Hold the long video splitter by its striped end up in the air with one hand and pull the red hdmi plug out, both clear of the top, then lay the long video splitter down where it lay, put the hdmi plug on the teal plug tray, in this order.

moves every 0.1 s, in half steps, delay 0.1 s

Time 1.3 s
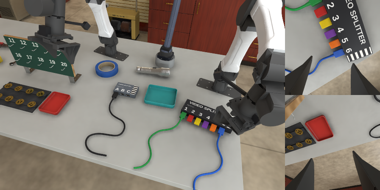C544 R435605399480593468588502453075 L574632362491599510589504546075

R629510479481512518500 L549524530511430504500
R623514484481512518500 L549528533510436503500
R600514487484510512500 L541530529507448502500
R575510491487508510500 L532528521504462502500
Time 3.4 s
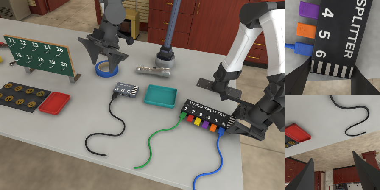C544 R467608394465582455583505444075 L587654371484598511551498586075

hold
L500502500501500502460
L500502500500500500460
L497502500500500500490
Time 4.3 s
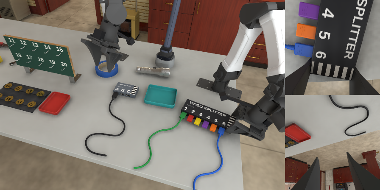C544 R468608394465582454583505444043 L586654371484598512551499586070

R601508486481502492500 L497480502495500491500
R624506483477500490500 L494466505490500485500
R636504481476500489500 L492452506485500478500
R643504481476500489500 L489438506480500478500
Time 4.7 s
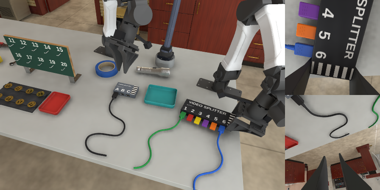C544 R487609391469577445583493444026 L586650371491599507552498586070

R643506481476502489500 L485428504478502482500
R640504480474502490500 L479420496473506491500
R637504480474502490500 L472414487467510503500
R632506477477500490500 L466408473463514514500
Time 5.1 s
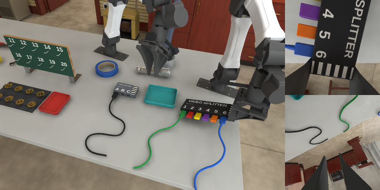C544 R514610387473569433581479446026 L584637371504599491554506584070

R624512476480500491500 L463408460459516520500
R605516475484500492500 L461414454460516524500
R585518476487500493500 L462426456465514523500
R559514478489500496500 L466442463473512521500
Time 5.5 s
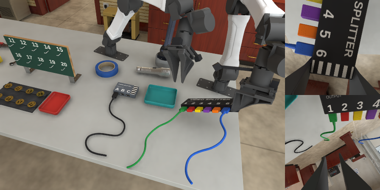C544 R535612382477562425580468449026 L581622364496594467561528574070

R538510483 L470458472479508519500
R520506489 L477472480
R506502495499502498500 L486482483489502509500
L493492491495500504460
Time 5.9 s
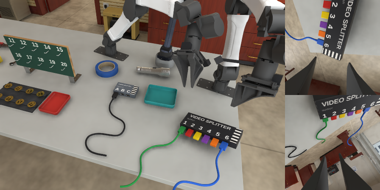C544 R542614380478560423579464450026 L577616360487590458562540567060

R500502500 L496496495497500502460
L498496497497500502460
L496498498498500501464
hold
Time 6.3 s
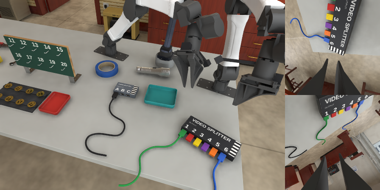C544 R542614380478560423579464450026 L577615360486589457562542567007

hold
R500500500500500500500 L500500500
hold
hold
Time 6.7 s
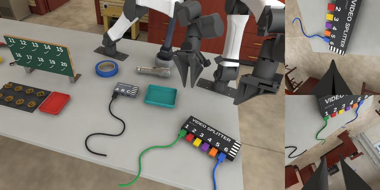C544 R542614380478560423579464450026 L576616360486589457562542567000

hold
hold
L502510493507500499540
L505524483517502499540
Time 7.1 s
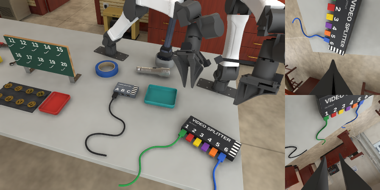C544 R542614380478560423579464450026 L577616360486589457561542567000

L508546468533504499540
L512564454546504499540
L516580443556504499524
L518584439558504499500
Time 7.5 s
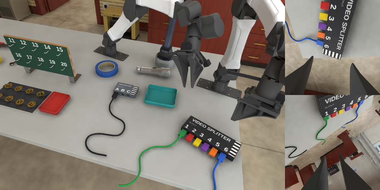C544 R542614380478560423579464450026 L578625353486597478563526573074

L516582449554504500500
L512572460543504499500
L508552475528502500500
L506534482516502500500
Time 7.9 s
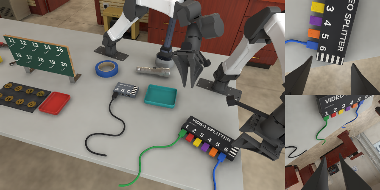C544 R542614380478560423579464450026 L581639344486599510565502576074

hold
L502508496
hold
hold
L503508500
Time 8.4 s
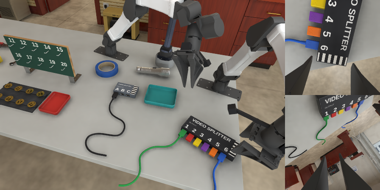C544 R542614380478560423579464450026 L581642342486598514565498576074

L503516500
L503526500
L502532499500500500500
L502532499
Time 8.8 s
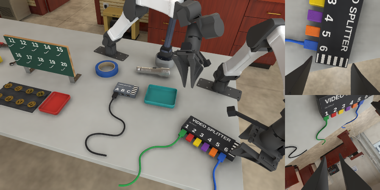C544 R542614380478560423579464450026 L581645342486598514565498576074

L502532499
L500532500
L498534501
L498528504
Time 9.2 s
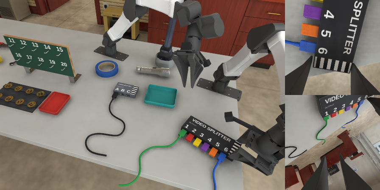C544 R542614380478560423579464450026 L581651342486598514565498576074

L498520504
hold
L498506501
hold
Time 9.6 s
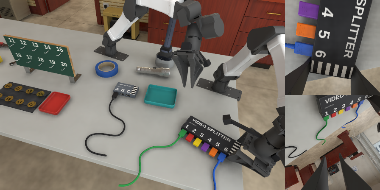C544 R542614380478560423579464450026 L581654343486598514565498576074

hold
L498502501
L497502502500498500460
L498502501500498500460
L498500501500500500460
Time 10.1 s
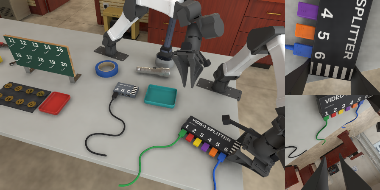C544 R542614380478560423579464450026 L581654343486598515565498576069

L497500500500500500490
L499500498500500500490
L499498498500500500490
L499496498
L500490500498500497500
L498480501492500493500
L498464504487500487500
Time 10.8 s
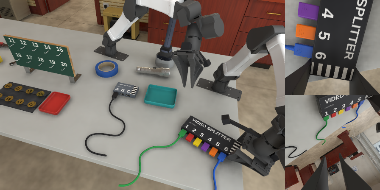C544 R542614380478560423579464450026 L581654343487598514565498576070

L495450507482500481500
L490436510476500483500
L486424514472502487500
L479414522470502498500
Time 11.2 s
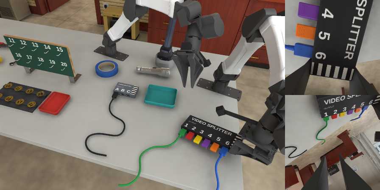C544 R542614380478560423579464450026 L581645343500600500565500576070

L475410533469502509500
R496498501 L469408545467502519500
R488494502501502502500 L466410553464502526500
R486494501500504503500 L464418554466504527500
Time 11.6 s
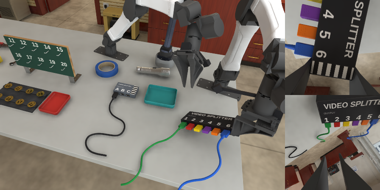C544 R542614380478560423579464450026 L578629349499597478566518573070

R484496500 L462430548468504528500
R485500497 L467444536475502523500
R488502494501502502500 L470458524481502521500
hold
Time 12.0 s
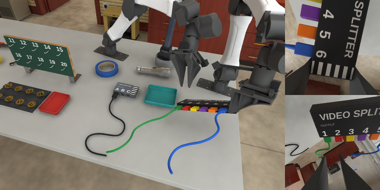C544 R539613379476559423578465448026 L575618358489592461565536567070

hold
hold
hold
hold
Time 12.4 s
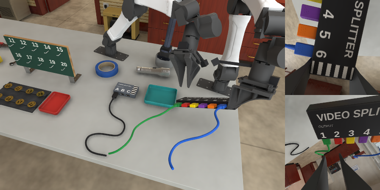C544 R539613379475560424578466448026 L574617359488591459565538566070

hold
hold
hold
hold
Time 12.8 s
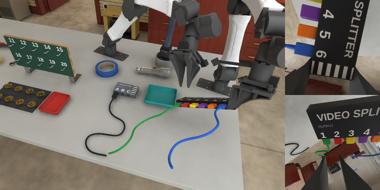C544 R539613379475560424578466448026 L574617359488591459565538566070

hold
hold
hold
hold
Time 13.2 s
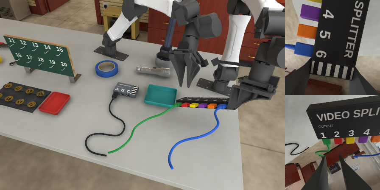C544 R539613379475560424578466448026 L574617359488591459565538566070

R501510489496500495500
R504518476491498489500
R507526461488496484500
R507526454486496483500
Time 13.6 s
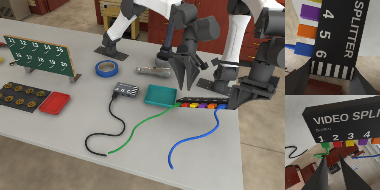C544 R539616376478558422577461450026 L574617359488591459565538566070

R503522459490498487500
R500516472
R498508484
hold
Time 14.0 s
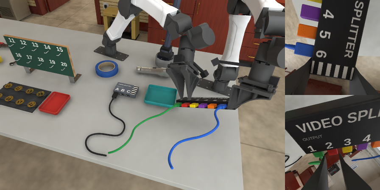C544 R539619369483555418574453453026 L574617359488591459565538566070

hold
hold
R502508493
R502512486502498499500
R502514483
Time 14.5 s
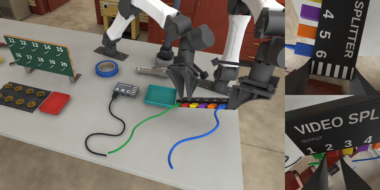C544 R539620368483555418574453453026 L574617359488591459565538566070

R499512483
R500508487
R499504493
hold
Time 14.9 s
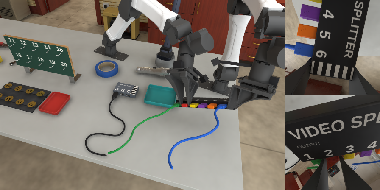C544 R539622366484555418574453453026 L574617359488591459565538566070

hold
R502502499500500500475
hold
hold
hold
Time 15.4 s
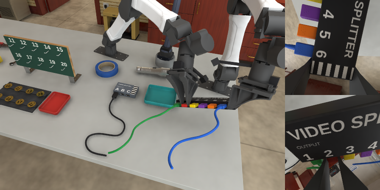C544 R539622366483555418574453453019 L574617359488591459565538566070

R499498498 L483488498496500511500
R488490489494504499500 L495498517505506503500
R478480479487510500500 L507508538513512494500
R466470471481516502500 L517518560523518487500
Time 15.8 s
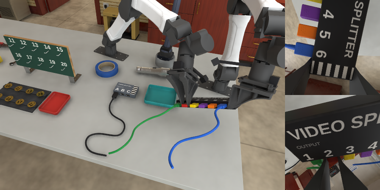C544 R539622365484555418574452453019 L575617359488591460565538566070

R457460462477520503500 L531528580531524478500
R451450457474526506500 L538532595537532473500
R443442454471530505500 L546536612543536468500
R437434450467532503500 L552536623548542464500
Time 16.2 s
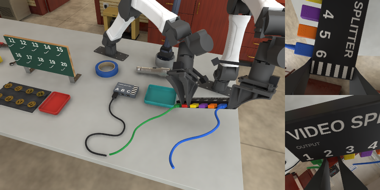C544 R538622365483554418574451453019 L575618361489592462565536567070

R433428448463534504500 L558536630553544460500
R436426449464534503500 L559532632553544460500
R471458477481520502500 L529508582533524484500
R490478490490510500500 L507498538516512498500
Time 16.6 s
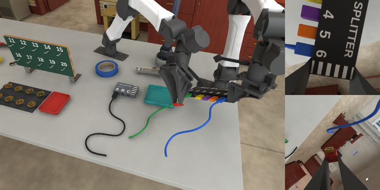C544 R529614359470542414568446450019 L584623376504599483581507558070

hold
hold
L491498505
hold
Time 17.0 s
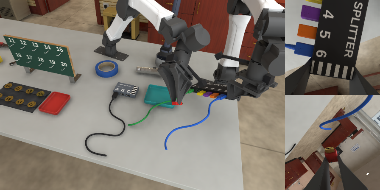C544 R529612358468540414566445450019 L585623379505599487583503555070

hold
hold
hold
hold
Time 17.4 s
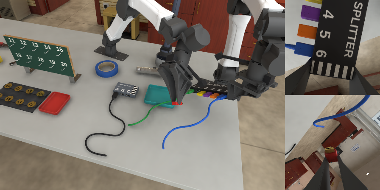C544 R529612358468540414566445450019 L585623378505599486583503555070

hold
hold
hold
hold
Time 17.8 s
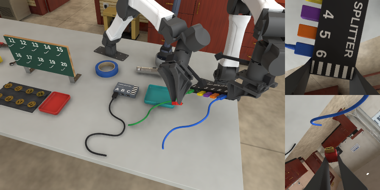C544 R529612358468540414566445450019 L585623378505599486583503555070

hold
hold
hold
hold
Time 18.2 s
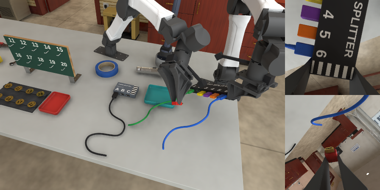C544 R529612358468540414566445450019 L585623378505599486583503555070

hold
hold
R496506511503500500500 L487502500505492506500
R494514525511498501500 L484508492508484507500
R491528550524494501500 L479516481511470507500
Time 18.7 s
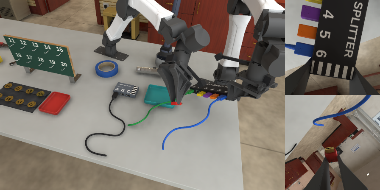C544 R528613359468541415567446449019 L585623378506599488582503558070

R491540576537492501500 L476524473512460508500
R489552596545490502500 L477534475513454510500
R487556602548490503500 L482542484512458508500
R485558606551490503500 L489552496514464512500
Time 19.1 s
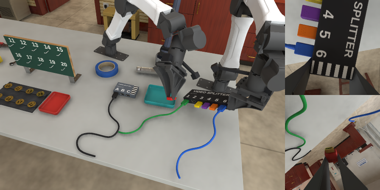C544 R527621373472560425571460442019 L583629373507600495565499576070

R485560609551490503500 L497558505515472516500
R485562604551490503500 L502564506518482526500
R486562595548490503500 L504562505520490535500
R490556580542490502500 L501562502522494541500
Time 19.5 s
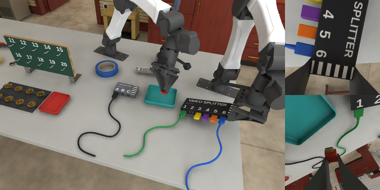C544 R524633393475580446576482437019 L585641372499600504553497585070

R490550564535492503500 L503560500523496538500
R495536545526494500500 L502552499519498533500
R495526529518496501500 L499542498514498524500
R498514517 L499528498508498517500
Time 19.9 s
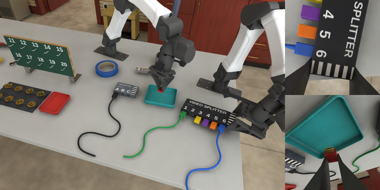C544 R523641404476590463578496438019 L586652372478596517552497585070

L500518497
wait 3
L500502497500500500510
L500502500
R500504500
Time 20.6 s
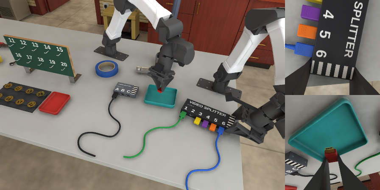C544 R522642405476591465579497439019 L586654372473594520552497585070

R500510500
R501520502 L502496499
R500530500 L505486496
R500534500 L505466496
